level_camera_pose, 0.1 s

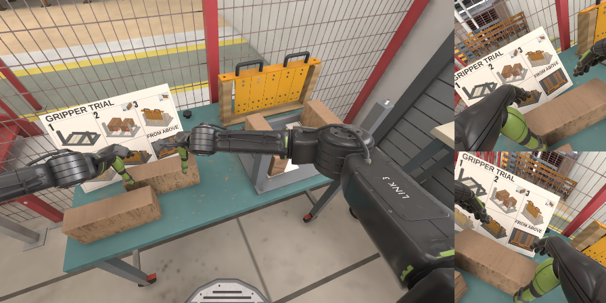R -155 530 421, -26 96 -1, -33 -8 94, 93, tips 15 -7 124, 21 101 125, 4 100 125, -13 101 121, -28 100 104. L -310 525 373, 22 96 15, 32 8 -94, 93, tips 15 7 124, 21 -100 126, 4 -101 126, -13 -101 122, -28 -100 104. Base. Head 0 50. Camera 682, 0 77 64, 100 0 0
R461633355474596499467492594093t500500500i500500500m500500500r500500500l500500500 L423631343522596515532508406093t500500500i500500500m500500500r500500500l500500500 B500500500 E500500

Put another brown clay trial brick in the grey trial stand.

R462639356474596498467492594093i500499500l499500500 L423638344522596516532508406092
